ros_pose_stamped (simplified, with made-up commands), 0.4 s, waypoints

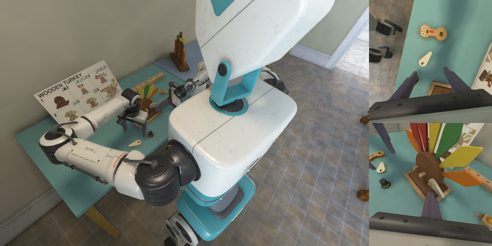R 555 -108 33, 43 58 -70, 81 -59 0, 0. L 466 97 65, 13 -1 -99, 81 58 10, 88. Base. Camera -101 334 820, 45 -48 -75, -66 -74 7
right_pose: {position: {x: 0.5554, y: -0.1078, z: 0.0331}, orientation: {x: -0.822, y: -0.416, z: -0.347, w: 0.174}}
right_gripper: {position: 0.0000}
left_pose: {position: {x: 0.4659, y: 0.0973, z: 0.0654}, orientation: {x: 0.458, y: 0.887, z: 0.026, w: 0.060}}
left_gripper: {position: 0.0876}
base: {forward: 0.0000, left: 0.0000, turn_left: 0.000}

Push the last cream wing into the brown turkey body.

right_pose: {position: {x: 0.5538, y: -0.1086, z: 0.0172}, orientation: {x: -0.825, y: -0.416, z: -0.342, w: 0.174}}
left_pose: {position: {x: 0.4526, y: 0.1156, z: 0.0613}, orientation: {x: 0.231, y: 0.973, z: 0.011, w: -0.015}}
base: {forward: 0.0001, left: 0.0001, turn_left: 0.000}
